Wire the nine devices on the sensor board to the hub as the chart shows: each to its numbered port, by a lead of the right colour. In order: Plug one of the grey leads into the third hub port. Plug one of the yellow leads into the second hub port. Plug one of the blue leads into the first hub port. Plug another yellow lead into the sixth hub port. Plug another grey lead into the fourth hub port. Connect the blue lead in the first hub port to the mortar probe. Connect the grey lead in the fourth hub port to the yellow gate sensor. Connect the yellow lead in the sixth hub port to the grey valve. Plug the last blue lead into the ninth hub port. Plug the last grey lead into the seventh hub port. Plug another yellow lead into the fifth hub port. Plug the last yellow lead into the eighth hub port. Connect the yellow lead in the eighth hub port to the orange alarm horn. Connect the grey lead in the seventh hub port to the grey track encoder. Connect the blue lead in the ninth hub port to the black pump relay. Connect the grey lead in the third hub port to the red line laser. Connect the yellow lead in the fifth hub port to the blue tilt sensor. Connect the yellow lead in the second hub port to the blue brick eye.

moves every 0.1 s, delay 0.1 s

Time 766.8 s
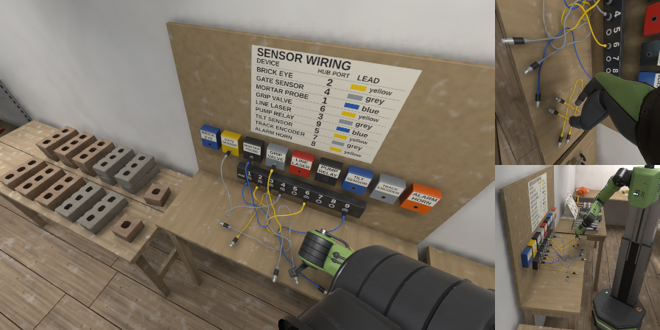C545 R565675316558575469501537593014t514526624i515568626m506543574r490541566e593611265 E466546

B538502551
R496500504 B546503560
B552503567
B555504571
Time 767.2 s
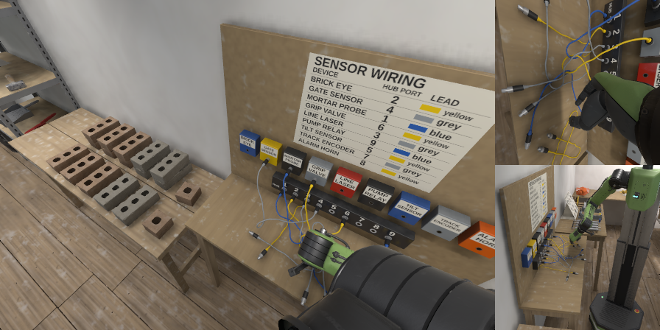C546 R565675315558575469501538593014t514526624i515568626m506543574r490541566e594611263 E466546

B556504574
B556504572
B554504569
B550503564
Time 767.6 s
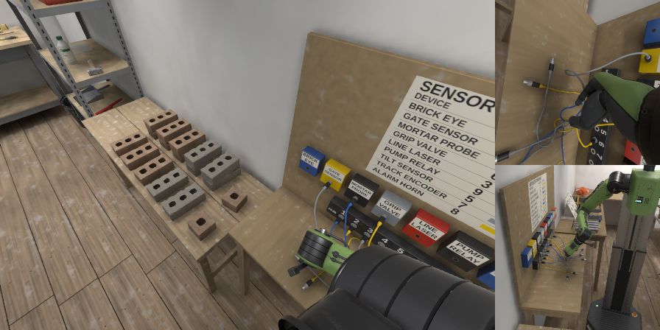C546 R565675315558575469501538593014t514526624i515568626m506543574r490541566e594611263 E466546

B543502554
B535502544
B525501534
R502500497 B515501519
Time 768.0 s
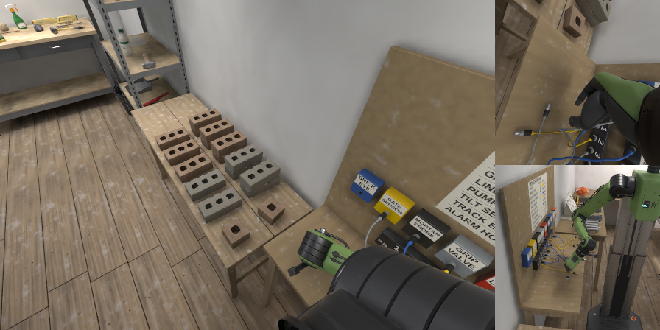C546 R566674315558575468501538592014t514526624i515568626m506543574r490541566e596611260 E466546

B505501505
R503499497 B500501493
B499501481
B500501469
